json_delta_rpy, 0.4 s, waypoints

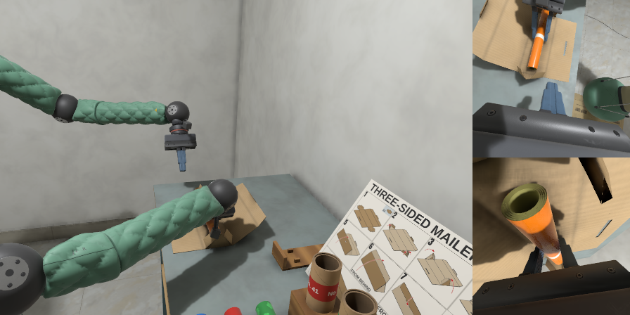R 849 -217 20, 9 63 -77, -99 14 0, 31. L 815 -23 128, -8 -57 -82, -99 14 0, 0. Base. Camera 517 -1076 602, 40 84 -37, 91 -42 5

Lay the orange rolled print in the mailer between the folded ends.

{"right": {"position": {"x": 0.0, "y": -0.2, "z": -0.8}, "rotation": {"roll": 0.1, "pitch": 0.0, "yaw": 0.0}, "grip": 0.45}, "left": {"position": {"x": 0.0, "y": 0.2, "z": 0.0}}}
